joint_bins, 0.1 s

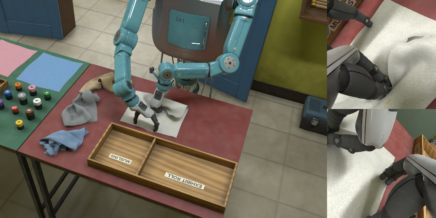R joints 53 7 -41 45 68 -67 -75, 552 -65 774, 4 1 -100, 6 100 1, 83, tips 15 -2 125, 21 96 126, 4 95 125. L joints 52 2 -71 76 33 -84 54, 425 -39 780, -42 8 -91, -89 18 42, 0, tips 13 -45 124, 22 -48 125, 3 -49 127. Torso joints 321. Base. Camera 1647 282 2025, -69 -17 -70, -29 95 6

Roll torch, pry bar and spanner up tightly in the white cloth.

128 128 128 128 128 128 128 215 128 128 128 128 127 127 128 128 128 128 128 128 129 128 128 129 0 128 128 128 128 128 128 128 128 128 128 128 128 128
